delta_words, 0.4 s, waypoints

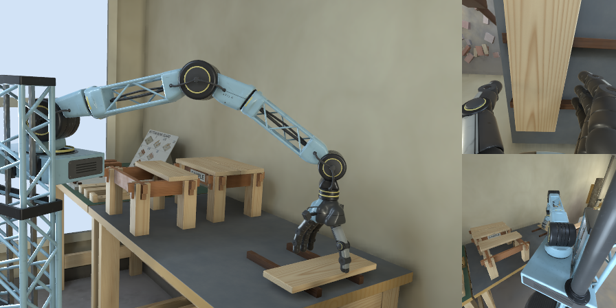R 306 483 1280, -1 100 1, -57 -1 82, 146, tips 0 -86 176, 30 84 178, 0 83 178, -30 83 178. Base. Camera 565, 1 15 99, 100 -5 0

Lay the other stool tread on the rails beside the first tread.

R down 35 close 1t500500500i500499500m500500500r500499500 B500500500
